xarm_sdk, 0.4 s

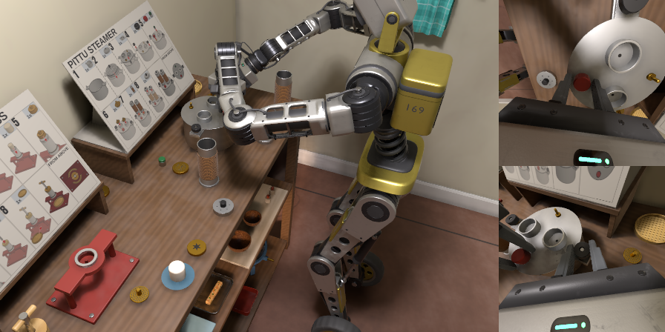R 556 -40 123, 62 53 -57, 65 -76 1, 27. L 485 65 123, 0 0 -100, 98 -20 0, 38. Base. Camera -80 1208 1051, 29 -68 -68, -92 -40 1
right.set_servo_cartesian([555.9, -39.9, 123.3, 179.1, -55.2, 41.7])
right.set_gripper_position(212)
left.set_servo_cartesian([485.3, 65.2, 122.9, 179.8, 0.0, 78.6])
left.set_gripper_position(293)
base.move(0.0, 0.0, 0.0)

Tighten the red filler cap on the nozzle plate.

right.set_servo_cartesian([555.8, -39.8, 123.4, 179.4, -55.1, 41.5])
right.set_gripper_position(165)
left.set_servo_cartesian([485.6, 65.5, 122.8, 179.8, 0.0, 78.2])
left.set_gripper_position(169)
